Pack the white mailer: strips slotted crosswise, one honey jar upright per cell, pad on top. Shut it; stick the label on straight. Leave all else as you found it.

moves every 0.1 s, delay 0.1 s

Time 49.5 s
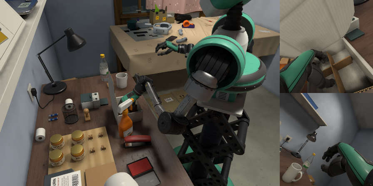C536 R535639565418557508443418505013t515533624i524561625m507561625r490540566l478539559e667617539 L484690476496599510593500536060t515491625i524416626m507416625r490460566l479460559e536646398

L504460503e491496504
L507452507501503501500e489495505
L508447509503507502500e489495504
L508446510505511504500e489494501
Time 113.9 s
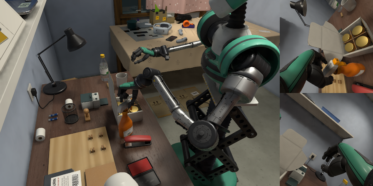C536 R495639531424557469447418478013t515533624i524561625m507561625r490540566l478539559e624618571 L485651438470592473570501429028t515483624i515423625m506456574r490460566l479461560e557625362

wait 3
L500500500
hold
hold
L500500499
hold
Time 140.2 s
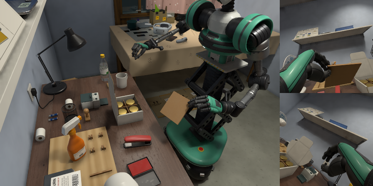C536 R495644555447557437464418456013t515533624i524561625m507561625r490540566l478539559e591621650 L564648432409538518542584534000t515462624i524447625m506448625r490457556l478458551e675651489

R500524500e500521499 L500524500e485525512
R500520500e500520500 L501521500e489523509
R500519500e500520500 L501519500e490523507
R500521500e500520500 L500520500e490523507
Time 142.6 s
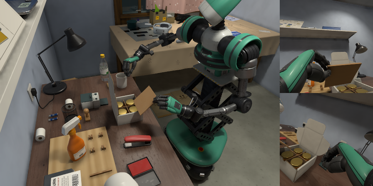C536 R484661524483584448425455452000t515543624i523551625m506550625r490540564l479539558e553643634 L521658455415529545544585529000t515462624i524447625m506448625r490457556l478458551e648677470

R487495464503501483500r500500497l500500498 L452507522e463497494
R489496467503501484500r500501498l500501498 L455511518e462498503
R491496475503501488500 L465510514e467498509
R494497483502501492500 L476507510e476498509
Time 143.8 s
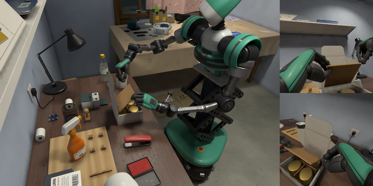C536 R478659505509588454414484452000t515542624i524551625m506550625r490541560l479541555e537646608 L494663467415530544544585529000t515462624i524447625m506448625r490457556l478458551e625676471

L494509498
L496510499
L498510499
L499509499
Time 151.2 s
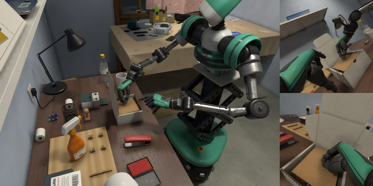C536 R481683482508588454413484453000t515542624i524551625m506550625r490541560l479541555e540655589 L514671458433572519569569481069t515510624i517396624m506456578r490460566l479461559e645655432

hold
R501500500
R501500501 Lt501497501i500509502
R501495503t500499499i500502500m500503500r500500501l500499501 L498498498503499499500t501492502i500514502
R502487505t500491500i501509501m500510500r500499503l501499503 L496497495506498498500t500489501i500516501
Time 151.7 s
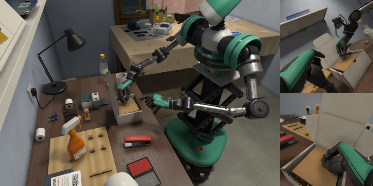C536 R481683482508588454413484453000t515542624i524551625m506550625r490541560l479541555e541656589 L514671458433572519569569481071t515512623i515396624m506457575r490460566l479461559e645655432

R503478507t500486500i500514500m500515500r500498503l500498503 L493496492510497496500t500487501i500512500
R503473511499500499500t500487500m500513500r500499503l500499503 L491495490514496495500t500489500i500511500
R500472516496502498500t500492500r500500502 L490494489516495494500t500489500i500512500
R496475521493505496500 L490494487516494493500t500490500i500512500e489508508
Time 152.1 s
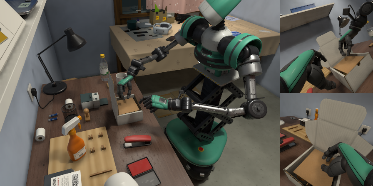C536 R482675485508588453413484454018t515530624i524563625m506564625r490539564l479539558e540654593 L511670456436572527573567493047t515497625i515415625m506457575r490460566l479461559e642656433

R492483523491507495500i500501500r500501501l500500501 L489494488516494493500t500490500i500512500
R489491523490507495500 L489494488516495494500t500491500i500511500
R488494523489507494500r500500501 L489494487516495494500t500491500i500505500
R488494522489507494500 L489494487517494494500t500490500i500504500
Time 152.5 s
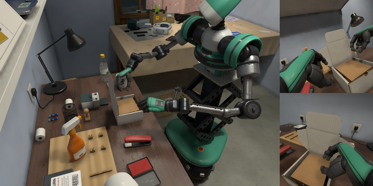C536 R479667494509581442408484464024t515527624i524566625m506567625r490540565l478539559e541654601 L506667451441570539580559514027t515485625i515430626m506457575r490460566l479461559e637659435

R488494522489508495500 L490494488517494494500t500493500i500501500
R489495522489508495500 L490493488516495494500t500497499i500507499m500500499r500500499
R489495522489508494500 L490494488516495494500t499498500i499501500m500499500r501500500
R488495522489508494500e508500514 L489494488516494494500t500496499i500503499r501500500
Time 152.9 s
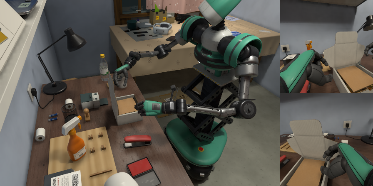C536 R474664503508570429404487477024t515527624i524566625m506567625r490540566l478539559e546656607 L502664446444564552583545534016t515476625i516434625m506457574r490460566l479461559e632659436

R488495522490508495500 L489495487516494493500t501490498i501507498m500500498r500500498l500499499
R489494522489507495500 L489494488516495493500t500499500i499500500m501500500r499500500l500500501
R489495522489507495500 L490495488516495494500t499501501i499497501m500500501l500500501
R487495521489508495500 L490495488516494494500t499503501i499495501
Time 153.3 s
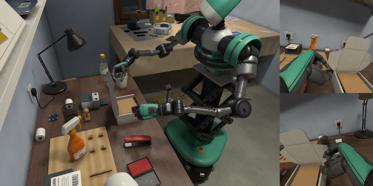C536 R469661512504557418401492489024t515527624i524566625m506567625r490540566l478539559e549656613 L497662441445556562583527549007t516470623i516439624m506457573r490460565l478461559e626658437

R483496515490508495500 L489495488516494493500
R478498508491507495500 L486495489516495494500
R476501497494504497500 L474499492512496496500
R476503488 L464503495507497497500
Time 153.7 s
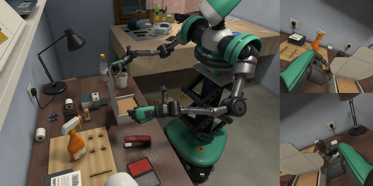C536 R461659518499544410400499501024t515527624i524566625m506567625r490540566l478539559e551658613 L492659437445545570580506559012t515473624i515434625m506456575r490460566l478461560e619656438

R481504486 L466504499503499498500
R487503490 L476503500
R494500495 L488501500
hold
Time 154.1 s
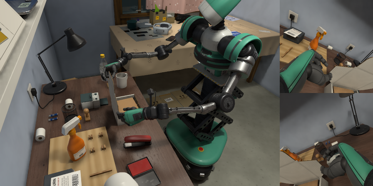C536 R453661513498542409400500502024t515527624i524566625m506567625r490540566l478539560e546657606 L479661435445542572579499561013t515473624i515434625m506456575r490460566l478461560e605651441

R501499500 L500500500
hold
R501500499t500502500i500498500m500498500 L500500501t500497500i500502500
R503501494i499499500m500499500 L497503505t500496499i500503499m500500499l501500499
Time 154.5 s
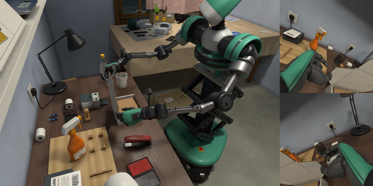C536 R453661513498542409400500502024t515527624i524566625m506567625r490540566l478539560e546657605 L478661435445542572579500561013t515473624i515434625m506456575r490460566l478461560e604651442

R506503488t500508498i499496499m500497499r500501498l500501499 L495506510500501500500t501491498i501508498m500500497r500500498l501500498
R507505483t499500500i499500500m501500500r499500500l500501500 L494507515t500499500i500501500m500500499r501500500l501500500
R507507481t500505499i500497499m500497499r500500499l501500499 L494507518t501495499i501505499m500500499r500500499l500500499
R506507483t500498501i501500501m500499501r500500501l501500501 L495507517t501490497i502509497m500500497r500500497l500500498
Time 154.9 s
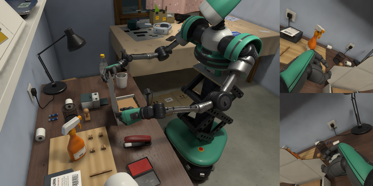C536 R454662508498542409400500502017t515532623i523563625m506564625r490540565l478539559e546658602 L476663439445542572580500561003t516466623i516440624m506456573r490460565l479461559e603651444

R505506486t500502500i500499500m500499500 L496505514t500501500i500499500m500500501r500500501l500500501
R503503492t501508498i499496499m500496499r500501498l500500498 L498502508t499506502i498494502r500500502
Rt500499500i500501500m500500501r500500501l499500500 Lt499510503i498491503r500500502l500500502
Rt500497501i501502501m500501501r500500501l500500501 Lt499505501i499496501m500500501r500500501
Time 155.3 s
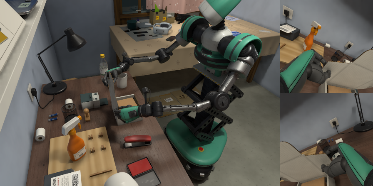C536 R456665503498542409400500502013t515534623i523562625m507562625r490541565l479539559e547660598 L474665445445542572580500560002t516466623i516440624m506456573r490460565l479461559e602653446

L501500500t500501500i500499500
Rt500500501i500498500m500497500 Lt500495500i500503500
Rt500504501i500494500m500494500 Lt500494500i500504500
Rt500505500 Li500504500
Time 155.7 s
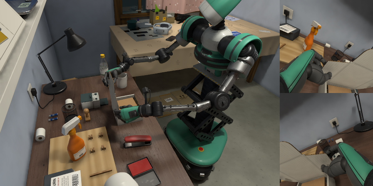C536 R456665503498542409400500502016t515531624i524563626m507563626r490541566l479539560e547660598 L474665445445542572580500561007t515469624i515437625m506456574r490460566l479461560e602653446

Rt500505500i500495500m500494500 Lt500495500i501505500
Rt500506500i500494500m500494500 Lt500496500i501505500
Ri500494500m500500499 Lt500496500i501505500
Rt500505500i500494500 Lt500495500i500505500
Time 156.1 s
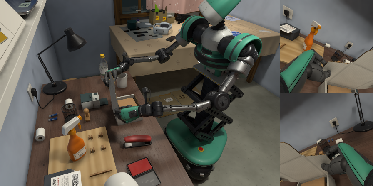C536 R456665503498542409400500502003t515537625i524556626m507556626r490541566l479539560e547660598 L474665445445542572580500561000t515463625i516443626m506456574r490460566l479461560e602653446

Rt500506498i499497499m499494498r500500499l500500499 Lt500495500i500505500
Rt501511495i498495497m499490497r500500497l500500497 Lt500496498i500504498
Rt502517492i497491495m499489496 Lt501490496i502511495m500500498r500500498l500499498
Rt502518492i498494495m500492496r500500497l501500497 Lt502484493i503516493m500500497r500500497l501500497
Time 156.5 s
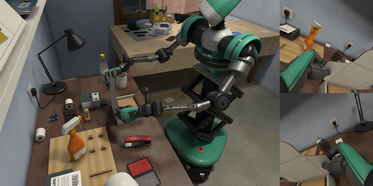C536 R456664503498542409400500502000t515539625i524552626m506554625r490541565l479539559e547660598 L475665445445542572580500561000t515461625i516446626m506456574r490460566l479461560e602653446

Rt502519493i498493497m499491496r500500497l501501497 Lt502483493i503516493m500500497l501499497
R501499501500501500500r500500497 Lm500500497r500500497l501499497
R503500501500503500500t502518494m499490496r500500497l500500498 L503499501500497500500m500500497r500500497
R507500500500507499500i499492497r500500497l500500498 L506500503500493500500m500500497r500500497l500500498
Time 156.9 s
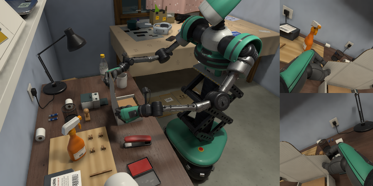C536 R457664503498542409400500503000t515540624i523552625m506554626r490541561l479540555e547660598 L474665445445542572580500560000t515459624i517447625m506456571r490460563l479460556e602653446

R513500500500511499500 L511500506500489500500m500500497r500500497l500500498
R518501499500515500500m499489495r500501497l500501498e528523485 L514500509500485500500
R520501496500517500500 L514500513500483500500m500500497r500499497l500499498
R520501493500519500500e534521470 L512501517500481500500
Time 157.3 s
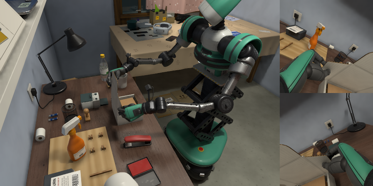C536 R460665503484543411402500518000t514540624i524552625m507555626r490541558l479540553e555667595 L478665447435543563569499572000t514459624i517446625m506456567r490460559l479460554e609659447

R519500489499519500500m498487493r499501499l500501499e530515469 L510501519500481500500t504486495i503517493m500500497l500499498e509524537
R519500486499519500500e525511469 L508501522500481500500t504489496m500499498r499499499e505518533
R518500483500518500500e520507469 L505501523500481500500e501513531
R516501482500518500500e514502470 L502501523501481500500e496509531
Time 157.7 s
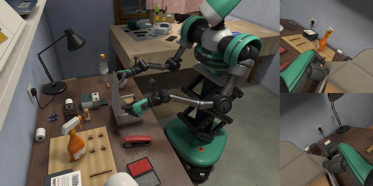C536 R466665502460543419410500544000t515541624i524553626m506554626r490542556l478542551e568674583 L482666452420543542547500588000t514457623i517444626m506456564r490459557l478459552e614669460

R513501482500518500500m499491496r500501499e508498471 L498501523501482500500m500500499r500499499e491504530
R512501481500517500500e502496474 L496502523500483500500e488501526
R515506485499511500500e499498488 L501506519500487500500e495501515
R519512491499506500500e500501504 L508511515500493500500e504503502
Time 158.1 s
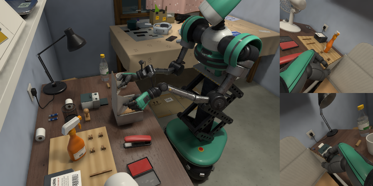C536 R470665498439543434426500568000t517540625i525556626m506554626r490543556l478542551e571674572 L483666458411542519521500598000t516459624i517445626m506455563r490458556l478458551e612671471

R521518496t500516494m500488494e501503515 L514518513500497500500e512504493
R521522499500499499500e500503520 L516522510e516504488
R517523500e498502520 L514523508501501499500e515502486
R513520499501498498500e495500517 L510521506501501498500e511500486
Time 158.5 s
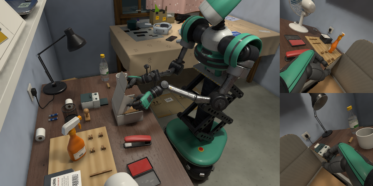C536 R477671498433541438432499574001t516541624i526557627m508556627r490543556l478542551e572675577 L489671462409541510512501599000t516459624i517444626m506455563r490458556l478458551e616673470

R508514497t501514494m497485492e496499510 L506514504e505499491
R504508496500498498500e498500504 L502508503e502500496
Le500500499
hold
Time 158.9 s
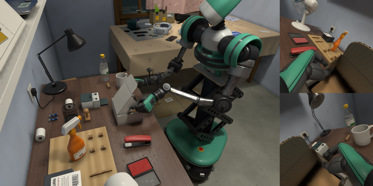C536 R480675499432541439433499574001t515541624i526557627m508556627r490543556l478542551e571675581 L492676462410541510511500599000t515459624i517444626m506455563r490458556l478458551e619673466

L499503503501501499500
Rt502511497i497490497m498489495
R504502497t501504499i499497499m499496498 L499503503501502500500e500499495
R508501498t500499500i500501500m500501500e496499508 L499503502501503500500e501498490
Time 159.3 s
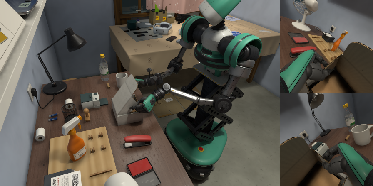C536 R481676499432541439433499574001t515540624i525557627m506556627r490543556l478542551e571675581 L492676463409541510511500599000t515459624i517444626m506455563r490458556l478458551e619673466

R516499502i500501500m501502500e495499515 L499502502501503501500e502498492
R521494508501497499500t499498499i499500499m501501499e501500519 L498501502501503501500
R520485512506494499500t499497500i499499499m500501499e501500521 L499501502501503501500
R514474514511491499500t500494500i499503499m500506499r500499501l500499501e494496522 L499501502501503502500
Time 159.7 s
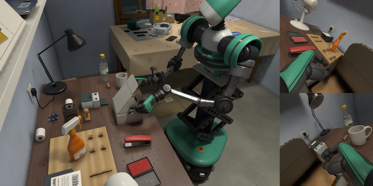C536 R487674501435543438431499572006t515539624i526561627m508558627r490543556l478542551e570675586 L492676462409539512513500599000t515459624i517445626m506455563r490458556l478458551e620672463

R506468515514489498500t500488500i499508498m499510499r500497503l500500503e486493521 L499501501501503502500
R501466515515488498500t500482500i499512499m499513499r500498506l500499503e481490519 L499501501500503501500
R500466514515487499500t500481500i499515499m499514499r500499504l501498506e478489517 L499501501500503502500
R500466514515487499500t500489500i499510500r500500503e477487514 L499501501501503502500
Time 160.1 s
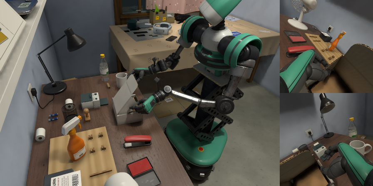C536 R490661508446557438420487558032t515523624i524570625m506570625r490540560l478541554e565672595 L492676463408536515516500599000t515459624i517445626m506455563r490458556l478458551e621672463

R500466514515488499500r500501504l500500503e477485511 L499500501501503502500
R500466512515488499500r500500504l500500502e476483508 L499500501501503502500t502486495i503519492r500499499
R499468508516488499500r500500502e474482503 L499500500501503503500
R497472503516488499500r500500502e473482497 L499499500500503503500
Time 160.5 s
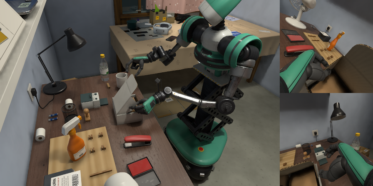C536 R491648513458571444411477539047t515516624i524578625m506578625r490540565l478540559e555666600 L491676463407533518519499598000t517460624i520445626m506455563r490457556l478458551e622672462

R496476494515488498500l501500501e473481489 L500497499500503503500t499485495i499520491
R494480485515488498500
R493484476515488499500 L501498500500502502500
R491488471515487499500 Lt502485494i503518492
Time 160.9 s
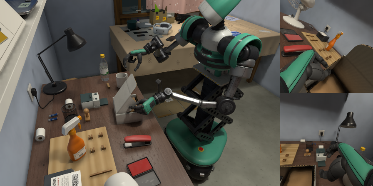C536 R489639510468584455405473516047t515516624i524578625m506578625r490540566l479539560e544658596 L491675463407530520521500598000t516460624i516445626m506455563r490457556l478458551e623672461

R491489468515487499500
R491490467515488499500
R491491467515488499500
R491491466515488499500
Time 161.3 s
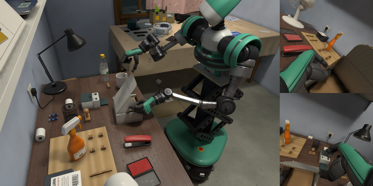C536 R485635497477593471404474492047t515516624i524578625m506578625r490540566l479539560e535649583 L491675463406529520521500598000t516460624i516445625m506455563r490457556l478458551e623672461

R491492465514488499500
R494495464513489500500e492472469
R501507465509492500500e495478479
R508519470e500490486
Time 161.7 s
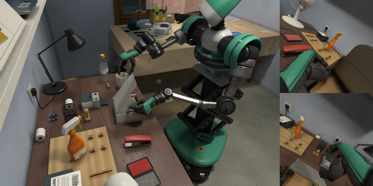C536 R482633483482598488407479471047t515516624i524578625m506578625r490540566l479539560e530637569 L490675463406529520521500598000t516460624i516445625m506455563r490457556l478458551e623672461

R513522483500499500500e503504495
R517520497500500499500
R517521505
R515525505
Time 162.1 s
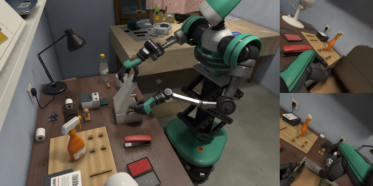C536 R488642477483598489407481469046t515517624i524578625m506578625r490540566l479539560e531636566 L491675463407529520521500598000t516460624i516446625m506455563r490457556l478458551e623672461

R510530503
R504533501500500499500t499495501
R496530499501500497500t499495501
R491525498502500494500t499496501
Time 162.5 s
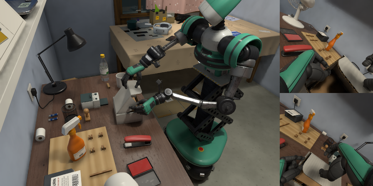C536 R491653478484598489407482469045t516518624i524578625m506578625r490540566l479539560e533643569 L491676463406529520521500598000t515460624i516446625m506455563r490457556l478458551e623672462

R491518497502500493500t499496501
R492513498502500494500
R495507499
hold
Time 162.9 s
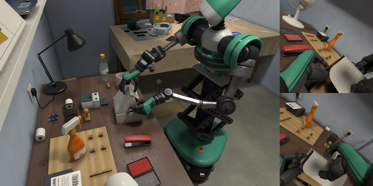C536 R488660477494599492405492469049t515513625i524578625m506578625r490540566l479539560e534643567 L491676463406529520521500598000t515460624i516446625m506455563r490457556l478458551e623672462

Rt500501500
R500502500t500502500
R500502500500501500500 L502499500t501489496i503514494
R500503500500501499500t500503499 L505499500t500496499i501505498
R500504501501502499500 L510498501t500501500i499500500
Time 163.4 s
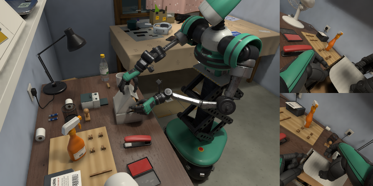C536 R488660477494600492405492469049t515513625i524578625m506578625r490540566l479539560e534643567 L491676463406529520521500598000t515460624i517445625m506455563r490457556l478458551e623672462

R500505501501503498500t500503499 L520495502t500501500i499499500
R501504501500503498500t500503500 L529492499t500502500i500499500
R501504501500502498500t500503500 L533485486t500502500i500498500e530497480
R500505500501502498500 L533478471t500504500i499494500m500500502r500501501l500501501e531491471
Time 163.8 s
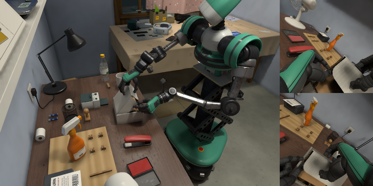C536 R488661477496600493404495472047t515515624i524578625m506578625r490540566l479539560e534643566 L498674463407529521522500598000t515464625i516444626m506455563r490457556l478458551e630673460

R500505500501503498500 L531475464t501506499i499493500r500501502l501502503e530486468
R500506500500503499500 L528476465t500505500i499494500m500501507r500501505l500502505e527484470
R501508501500503500500t500502501 L521480473m500501504r500501504l500501503e521485476
R502510502500503502500 L514486481m500501507r500501506l500500502
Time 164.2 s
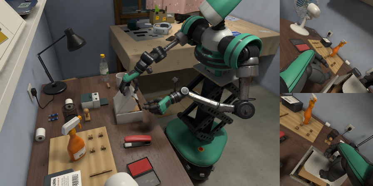C536 R488662478499600494403497475047t514516624i524578625m506578625r490540566l479539560e535643565 L512664450407529521522500598008t515470624i515437626m506456566r490458558l479460554e643668447

R505511502499502506500 L507493490m500500505r500501505l501500502
R506513503498501510500t501503500 Lm500500505r500501505
R507514503497500512500e503512516 Lr500500502l500500502
R507513502497500512500t501503500 Lr500500501l500500502
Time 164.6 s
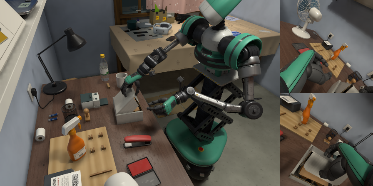C536 R490666478491599493403489477048t514515625i524578625m506578625r490540566l479539560e536647568 L516660445407529521522500598009t515470624i515436626m507457573r490460565l479461557e647665443

R507514502497500511500
R506513502497500511500m500500501 Ll500500502
R505512501498500510500
R504510501499501508500t501503499
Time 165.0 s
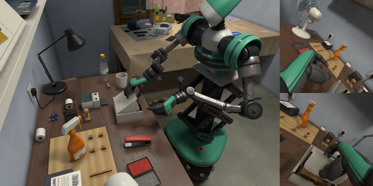C536 R493671479475596488406473478048t515515625i524578625m506578625r490540566l479539560e538651573 L516660445407529521522500598009t515470624i515436626m507457574r490460566l479461559e647665443

R502507501499501505500m500499500
R500504500t501503499
hold
hold
